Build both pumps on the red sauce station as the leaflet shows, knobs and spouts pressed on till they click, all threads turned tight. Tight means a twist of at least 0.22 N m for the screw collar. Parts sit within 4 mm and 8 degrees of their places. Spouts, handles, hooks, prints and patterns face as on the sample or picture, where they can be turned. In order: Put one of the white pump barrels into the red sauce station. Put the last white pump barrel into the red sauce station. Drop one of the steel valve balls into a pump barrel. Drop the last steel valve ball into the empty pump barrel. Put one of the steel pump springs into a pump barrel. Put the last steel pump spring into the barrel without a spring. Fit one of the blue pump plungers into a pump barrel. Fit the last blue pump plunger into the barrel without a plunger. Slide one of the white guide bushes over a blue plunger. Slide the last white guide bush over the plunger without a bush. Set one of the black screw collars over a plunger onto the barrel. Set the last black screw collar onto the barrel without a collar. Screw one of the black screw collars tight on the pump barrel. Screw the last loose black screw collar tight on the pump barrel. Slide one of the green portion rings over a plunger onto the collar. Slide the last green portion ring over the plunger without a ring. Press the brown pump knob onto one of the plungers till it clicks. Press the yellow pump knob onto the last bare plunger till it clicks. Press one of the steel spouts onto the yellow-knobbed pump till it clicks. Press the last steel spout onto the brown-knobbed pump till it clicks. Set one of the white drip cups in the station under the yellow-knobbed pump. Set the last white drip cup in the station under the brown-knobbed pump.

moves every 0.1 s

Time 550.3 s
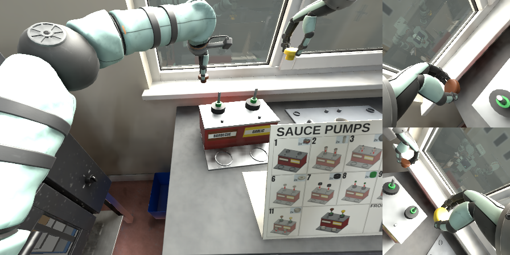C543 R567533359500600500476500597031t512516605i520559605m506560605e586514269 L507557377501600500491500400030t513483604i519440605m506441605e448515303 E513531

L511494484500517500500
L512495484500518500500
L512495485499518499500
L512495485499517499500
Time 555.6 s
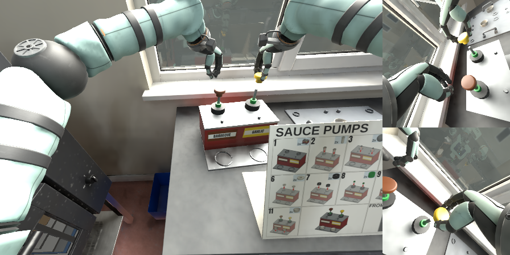C543 R553553366499600500500500600031t513516605i520559606m505560605e581519274 L512553369500600500430500428000t515460598i518451602m505450601e440521306 E513531

L478494516499505499500t498515504i501492502m501493503
L488497509500503500500
Rt502531489
Lm500499500
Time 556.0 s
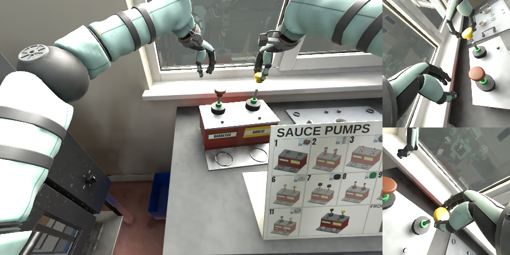C543 R553553366499600500500500600031t513516605i520559606m505560605e581519274 L508552373501600499427500431026t513480604i520441605m506441605e439523306 E513531

hold
hold
hold
R498507499500500499500
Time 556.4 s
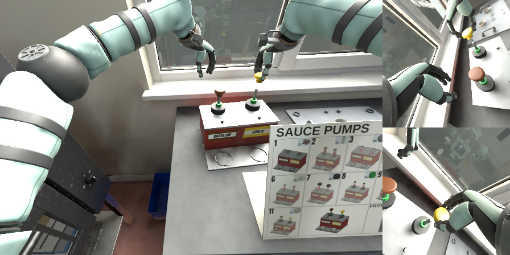C543 R553554366499600500500500600031t513516605i520559606m505560605e581519274 L508552373501600499428500431027t512481604i520441605m506441605e439523306 E513531

R497514499
R498515498
R500513498
R500511498
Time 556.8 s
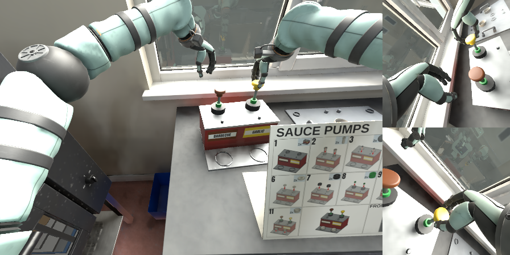C543 R553560366500600500500500600031t513516605i520559606m505560605e582522274 L508552373501600499428500431027t512481604i520441605m506441605e439523306 E513531

R500511498
R500511498
R500510498e497503504
R500513499t503535487i498483495m499483493e498506503
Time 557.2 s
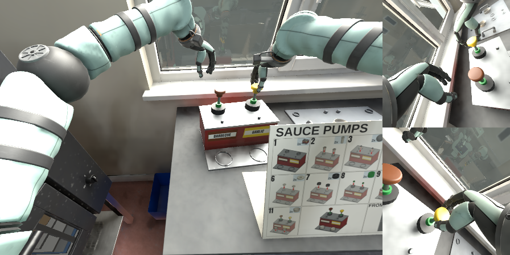C543 R553563367499600501500499600031t513516604i520559605m505560605e583523275 L508552373501600500428500431027t512481604i520441605m506441605e439523307 E513531

R500516500t504538484i498480493m499481492e499510505
R500517501t505541481i497478492m499479491e499508503
R501515501i497479492m500479492e499506503
R501507500 Le502497499
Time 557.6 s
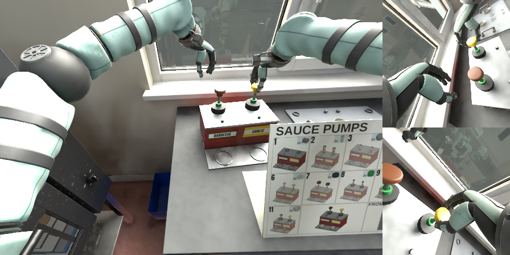C543 R553563367499600501500499600031t512516604i520558605m505560604e583523276 L508552373501600499427500431027t512481604i520441605m506441605e440523308 E513531

R501500500
R500500500
R500500498
hold
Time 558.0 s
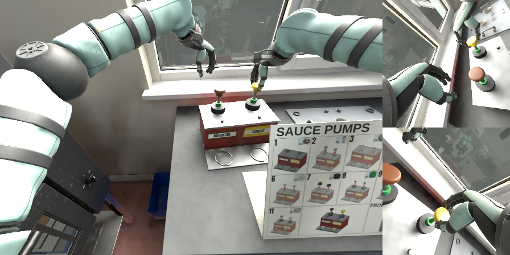C543 R553563366499600500500500600030t512516604i521558605m507560605e582522274 L508552373501600499428500431027t512481604i520441605m506441605e439522306 E513531

hold
hold
R499499499t505539484i496481494m498481493
R499497498t505532489i497485495m498484494
R500496498t504525493i497489497m498488496
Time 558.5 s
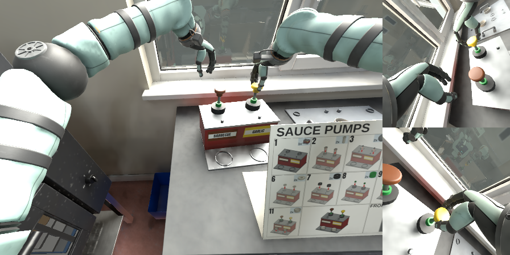C543 R552563366500600500500500600031t512516604i521558605m507560605e583522274 L508552373501600499428500431027t512481604i520441605m506441605e439522306 E513531

R500495498t503516497i498492499m498491498
Rt502511498i499495499m499494498
R499497498500500500500m500494499
Rt501511498
hold
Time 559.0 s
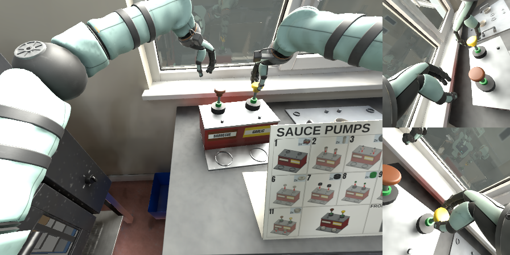C543 R552562366500600500500500600033t513515604i521559606m505560606e582521274 L508552373501600499428500431027t512481604i520441605m506441605e439521305 E513531

Rt500510499i499495499
R500501498i499496499m500495498
R500505498t500507499i499497499m500496499
R500505498t500503500i500499500m500499500
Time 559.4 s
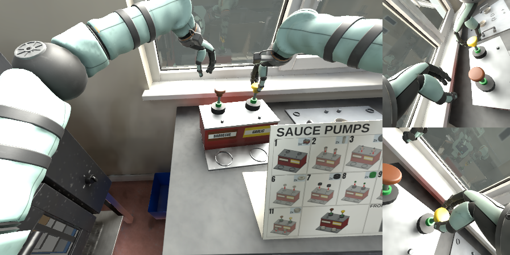C543 R553563366499600500500500600033t512514605i520559605m505560605e583522274 L508552373501600499428500431027t512481604i520441605m506441605e439521306 E513531

R500503498499501500500t501500500i500501500m500501500
Rt501499500i500501500m500501500
R500500499500500500500t501498500i500502500m500502500
R500487499t500498500i500503500m500502500
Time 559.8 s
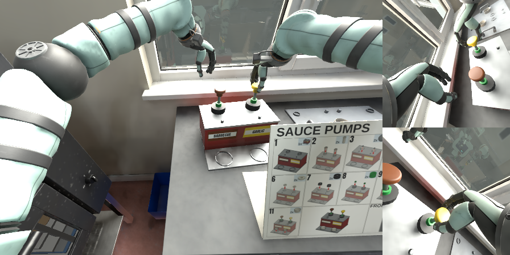C543 R553564366499600500501500600037t513512605i520561605m505562605e583522274 L508552373501600499428500431027t512481604i520441605m506441605e439522306 E513531

R502472498t500503500i500499500m500499500
R508463497500499500500t500507499i499496499m500497499
R515460498t500510499i499494499m500495499
R523464499500498500500t500505500i500499500m500498500
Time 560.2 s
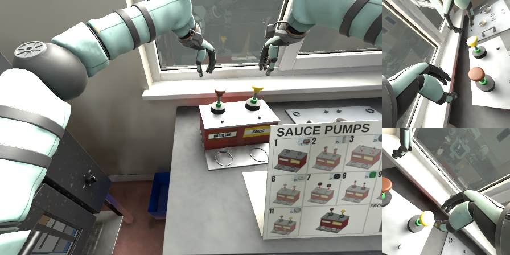C543 R557547367499600500499500600027t513519604i520557605m505559605e581518274 L508552373501600499428500431027t512481604i520441605m506441605e439521306 E513531

R529470499t500502500i500499500
R527479498500498499500t500504500i500498500m500497500
R520486498t499500500i500501500m500499500
R510492498t500499500
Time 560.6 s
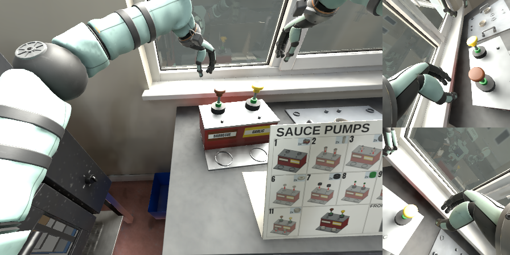C543 R567540367500600499497501600024t513521604i520557605m505558605e579517273 L508552373501600499428500431027t512481604i520441605m506441605e439522306 E513531

Rm500501500
Rm500501500
hold
hold
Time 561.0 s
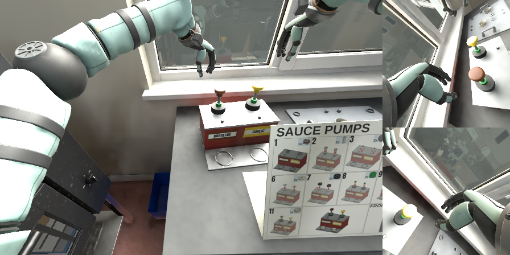C543 R568539367500600500497500600028t513519604i520559605m505559605e579517274 L508552373501600499428500431027t512481604i520441605m506441605e439522306 E513531

B495500500
B486499499
B476497498
B466496498
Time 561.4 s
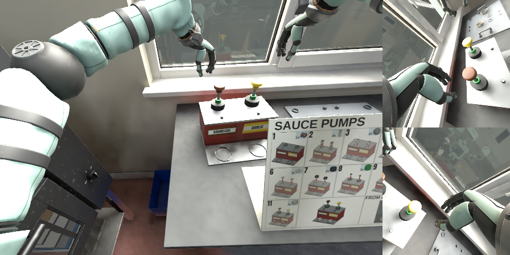C543 R567539366500600499497501600028t513519604i520559605m505559605e580516273 L507552372501600499428500431027t512481604i520441605m506441605e439521305 E513531

B457496498
B450496497
B445495496
B440494496
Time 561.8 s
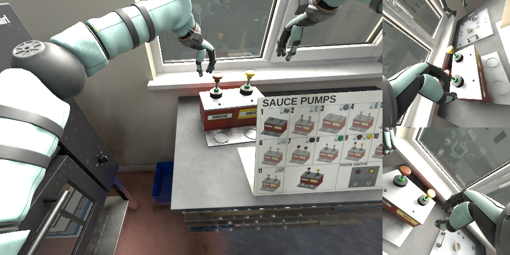C543 R568539366500600500497500600028t513519604i520559605m505559605e580516273 L508552372501600499428500431027t512481604i520441605m506441605e439521305 E513531

B436494497
B433494496
B433494496
B434493496
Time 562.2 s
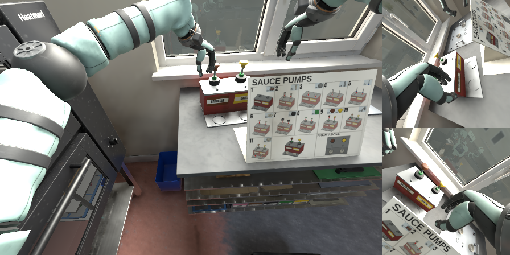C543 R568539367500600500497500600028t513519604i520559605m505559605e579517273 L508552372501600500428500431027t512481604i520441605m506441605e439521306 E513531

B437494496
B441495496
B447495497
B454495498
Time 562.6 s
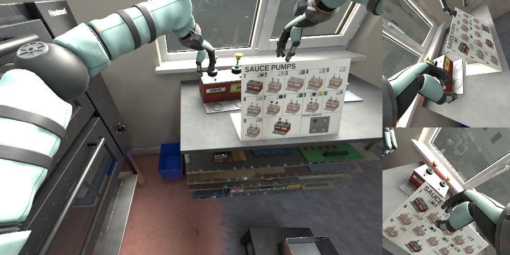C543 R568539367500600500497500600028t513519604i520559605m505559605e579517277 L508552373501600500427500431027t512481604i520441605m506441605e440522309 E513531

B462496498
B471497498
B480498498
B490499499
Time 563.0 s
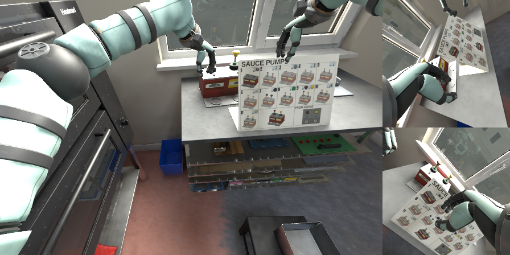C543 R568539367500600500497500600028t513519604i520559605m505559605e579517276 L508552373501600500427500431027t512481604i520441605m506441605e440522308 E513531

B497497498
B500490494
B500479489
B499469483
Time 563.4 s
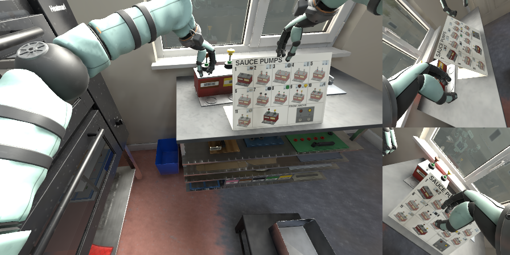C543 R568539367501600499497501600028t513519604i520559605m505559605e581517273 L508553373501600499428500431027t512481604i520441605m506441605e442522305 E513531

B498459477
B497451472
B497445468
B496440465
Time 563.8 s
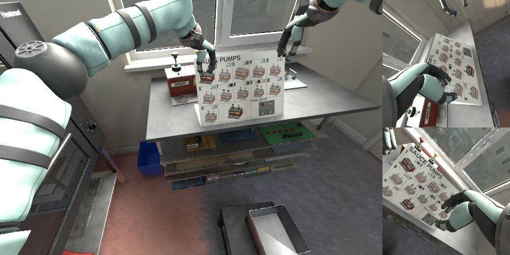C543 R568539367500600500497500600028t513519604i520559605m505559605e575517275 L508552372501600499427500431027t512481604i520441605m506441605e435521306 E513531

B496436464
B496434463
B496434462
B496436463
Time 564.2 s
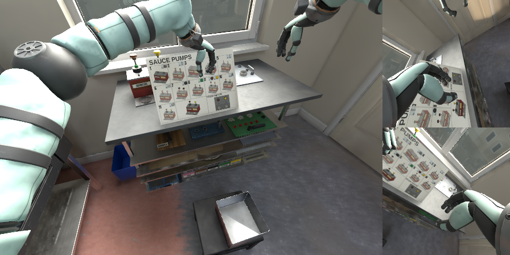C543 R568539367500600500497500600028t513519604i520559605m505559605e574517275 L508552372500600499428500431027t512481604i520441605m506441605e433521306 E513531

B496439465
B497444468
B497451472
R496499498500500500500 B498459477
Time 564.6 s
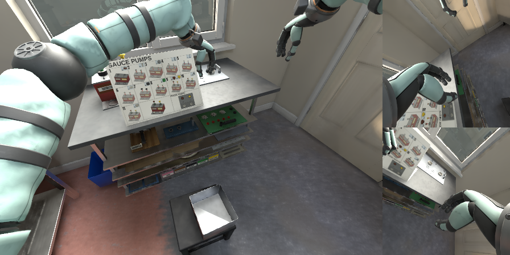C543 R567539367499600500497500600028t513519604i520559605m505559605e575517275 L507552373500600499428500431027t512481604i520441605m506441605e434521306 E513531

B498468482
B499478487
B500489493
hold
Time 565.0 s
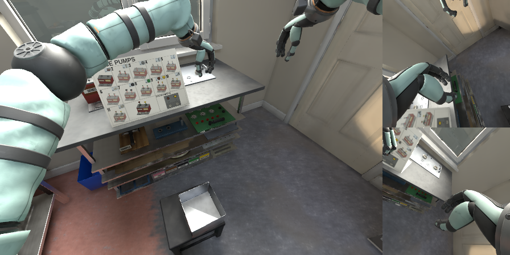C543 R567539367499600500497500600028t513519604i520559605m505559605e577517274 L507552373500600500428500431027t512481604i520441605m506441605e437522306 E513531

hold
hold
hold
hold
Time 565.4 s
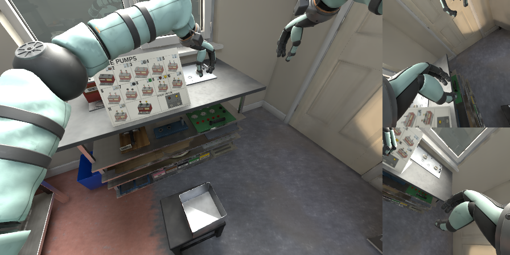C543 R568539367500600499497501600028t513519604i520559605m505559605e580517273 L508552373501600499428500431027t512481604i520441605m506441605e440521306 E513531

R502499497
hold
hold
hold
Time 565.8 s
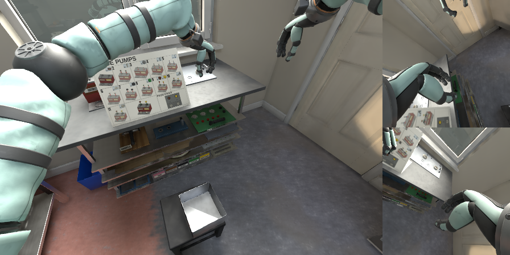C543 R568539367500600499497500600028t513519604i520559605m505559605e579517274 L508552373501600499428500431027t512481604i520441605m506441605e439522306 E513531

B502497502
B504490506
B507483510
B511477513
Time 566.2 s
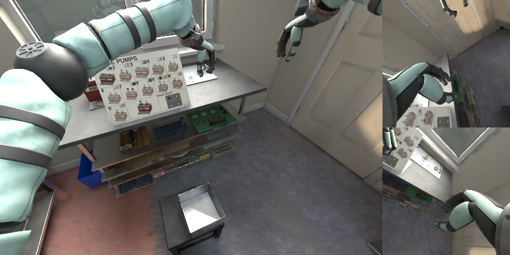C543 R568539367500600500497500600028t513519604i520559605m505559605e579517273 L508552373501600499427500431027t512481604i520441605m506441605e440522306 E513531

B514470517
B517464521
B520459524
B522455527
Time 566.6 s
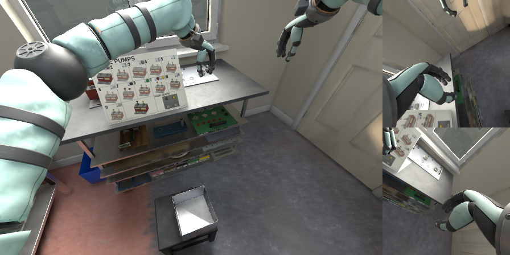C543 R568539367500600500497500600028t513519604i520559605m505559605e578517272 L508552373501600499428500431027t512481604i520441605m506441605e438522306 E513531

B524450530
B526446532
B529442534
B530440536
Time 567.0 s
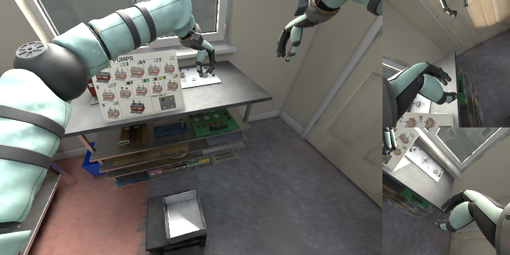C543 R568539367500600500497500600028t513519604i520559605m505559605e577517272 L508552373501600500428500431027t512481604i520441605m506441605e438522306 E513531

B530438537
B531438537
B532437538
B531437538
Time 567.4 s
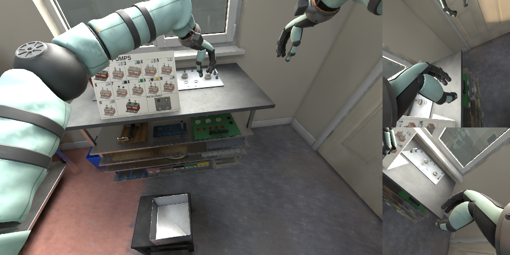C543 R568539367500600500497500600028t513519604i520559605m505559605e579517274 L508552373501600500428500431027t512481604i520441605m506441605e439522306 E513531

B530439536
B529440535
B528442534
B527446533
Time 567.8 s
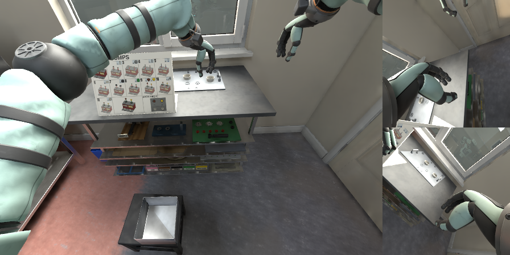C543 R568539367499600499497500600028t513519604i520559605m505559605e579517274 L508552373500600499428500431027t512481604i520441605m506441605e439522306 E513531

B525450530
B522454527
B520459525
B517465521
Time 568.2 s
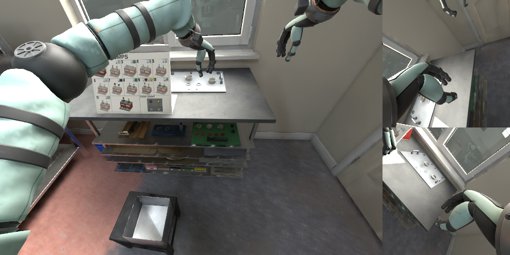C543 R568539367499600499497500600028t513519604i520559605m505559605e577517272 L508552373500600499428500431027t512481604i520441605m506441605e437521306 E513531

B514470517
B511476514
B508483511
B505490506
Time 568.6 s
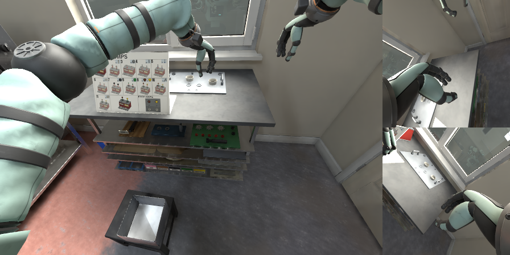C543 R568539367499600499497500600028t513519604i520559605m505559605e578517273 L507552372500600499428500431027t512481604i520441605m506441605e438521305 E513531

hold
B504499501
B510498501
B517496501
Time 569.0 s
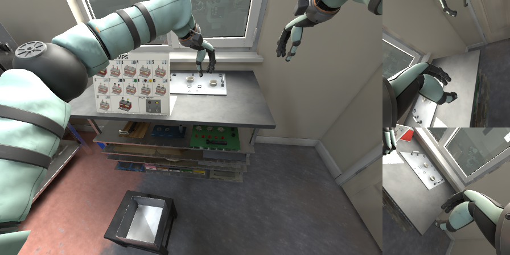C543 R568539367500600500497500600028t513519604i520559605m505559605e580517274 L508551373501600500427501431027t512481604i520441605m506441605e440522306 E513531

B523494502
B529493503
B536491503
B541490503
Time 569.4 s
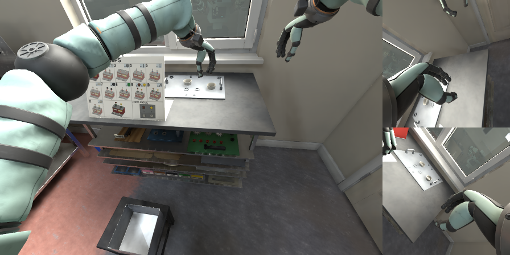C543 R568539367500600500497500600028t513519604i520559605m505559605e578517272 L508552373501600499428500431027t512481604i520441605m506441605e439522304 E513531

B545489504
B549489505
B553488505
B555487505
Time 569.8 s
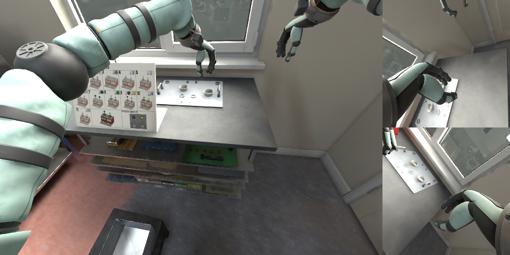C543 R568539367500600500497500600028t513519604i520559605m505559605e579517274 L508552373501600500428500431027t512481604i520441605m506441605e440522306 E513531

B557486505
B559486505
B560486505
B559486505
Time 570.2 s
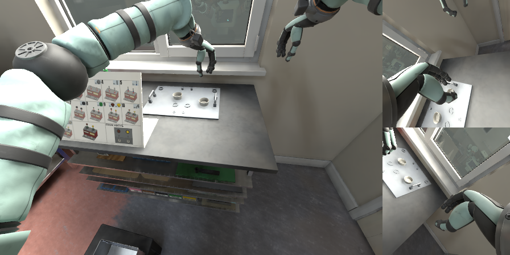C543 R568539367499600500497500600028t513519604i520559605m505559605e578517270 L508552373501600499428500431027t512481604i520441605m506441605e438522303 E513531

B558486505
B556486505
B554487505
B550488504
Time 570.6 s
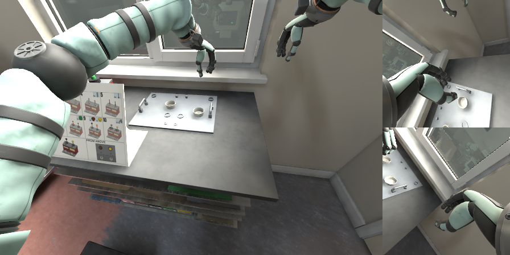C543 R568539367499600499497501600028t513519604i520559605m505559605e578517270 L508552372500600499428500431027t512481604i520441605m506441605e438521303 E513531

B546489504
B542490504
B537491503
B531492502
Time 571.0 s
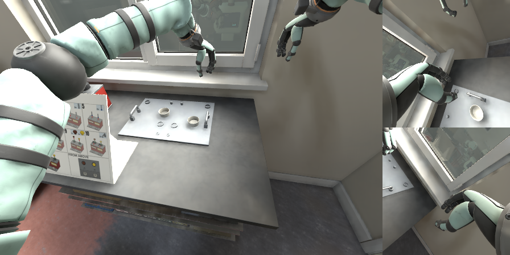C543 R568539367499600499497501600028t513519604i520559605m505559605e578516271 L508552372500600499428500431027t512481604i520441605m506441605e438521303 E513531

B525494502
B518496502
B512497501
hold
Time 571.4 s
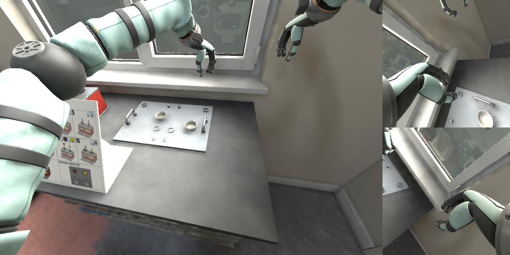C543 R568539366499600499497501600028t513519604i520559605m505559605e579516272 L508552372501600499428500431027t512481604i520441605m506441605e438521305 E513531

hold
hold
hold
hold
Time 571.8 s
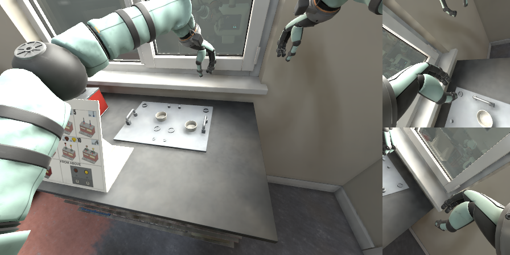C543 R568539367500600500497500600028t513519604i520559605m505559605e580517274 L508552373501600500427500431027t512481604i520441605m506441605e439522306 E513531

hold
hold
hold
hold
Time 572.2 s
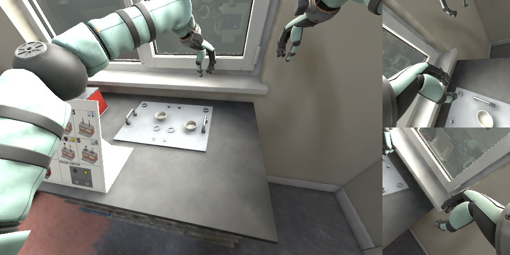C543 R568539367499600499497501600028t513519604i520559605m505559605e579517273 L508552373501600499428500431027t512481604i520441605m506441605e439522306 E513531

L501508504500502500500
L502519512501505500500
L502529514501506500500
L501535511501506500500
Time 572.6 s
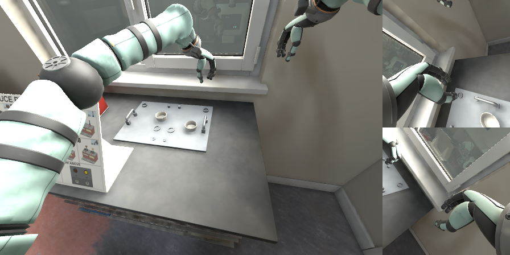C543 R568539367499600499497501600028t513519604i520559605m505559605e579517274 L509562378500600500423500436027t512481604i520441605m506441605e443528308 E513531

L500534506501507500500
L500531503502510500500
L500536501502513500500
L500544501502516500500
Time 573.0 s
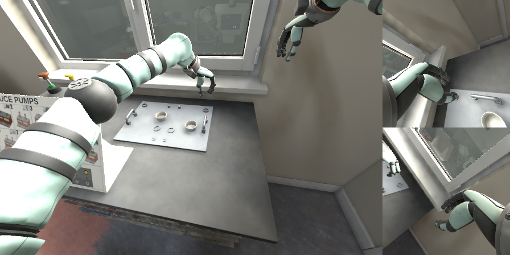C543 R568539367500600500497500600028t513519604i520559605m505559605e579517274 L509578380501600502413501451027t512481604i520441605m506441605e445538310 E513531

L500547501502516500500
L500546500502514500500
L499537498502510500500
L499526497501507500500
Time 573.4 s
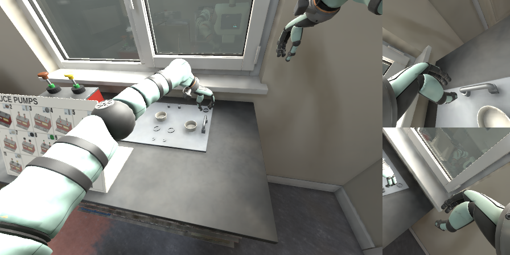C543 R568539367500600499497501600028t513519604i520559605m505559605e579517273 L509597381501600504405503468027t512481604i520441605m506441605e451551309 E513531

L499512496501504500500
hold
L499498496
hold
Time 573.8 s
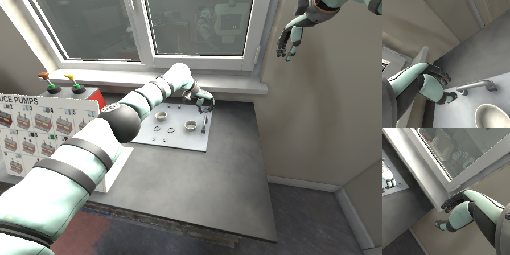C543 R568539367500600500497500600028t513519604i520559605m505559605e579517274 L509600381501600504405503470027t512481604i520441605m506441605e454553309 E513531

hold
hold
hold
L499509496
L499520496
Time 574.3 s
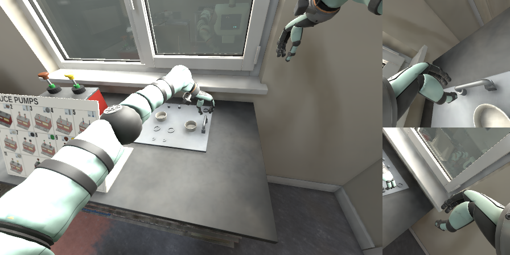C543 R568539367500600500497500600028t513519604i520559605m505559605e579517274 L510602381501600504405503470027t512481604i520441605m506441605e455554309 E513531

L499521496
L500516496t500497500i500502500m500502500
L499508496t500495500i500504500m500505500
Lt500495500i500504500
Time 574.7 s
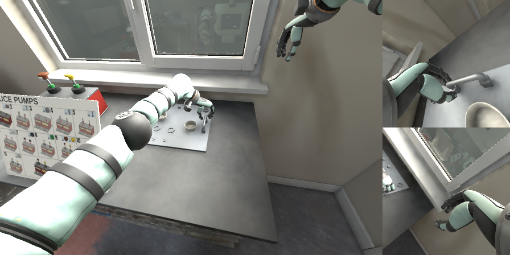C543 R568539367499600499497500600028t513519604i520559605m505559605e579517273 L510610381502600504405503470022t513478604i520443605m506444605e460557307 E513531

Lt500495500i500504500m500505500
L498498495500501500500t500496500i500504500m500505500
L498498495t500497500i500504500m500505500
L499497496500499500500t500496500i500505500m500505500
